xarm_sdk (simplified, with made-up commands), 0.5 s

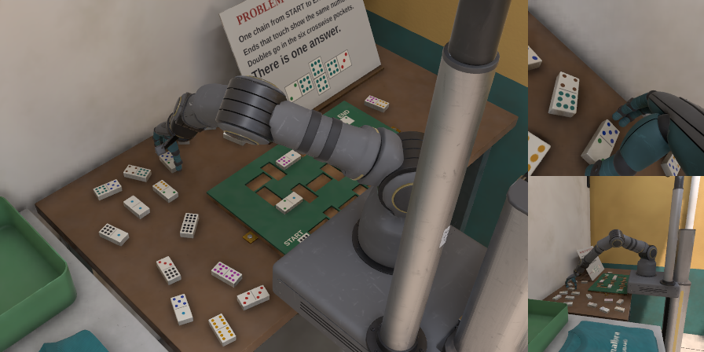R 605 69 25, 0 0 -100, 99 -14 0, 63, tips 13 1 105, 17 77 106, 3 77 105. Base. Camera -298 670 1017, 51 -50 -70, -70 -71 0
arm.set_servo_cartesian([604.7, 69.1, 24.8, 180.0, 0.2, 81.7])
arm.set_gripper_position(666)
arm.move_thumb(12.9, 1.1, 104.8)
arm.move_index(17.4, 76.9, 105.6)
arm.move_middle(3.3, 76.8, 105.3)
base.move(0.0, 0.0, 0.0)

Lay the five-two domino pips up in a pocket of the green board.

arm.set_servo_cartesian([604.8, 68.5, 14.4, 179.9, 0.2, 81.6])
arm.set_gripper_position(358)
arm.move_thumb(14.0, 25.9, 102.7)
arm.move_index(17.5, 58.3, 104.4)
arm.move_middle(3.3, 62.8, 104.3)
base.move(0.3, 0.0, 0.0)
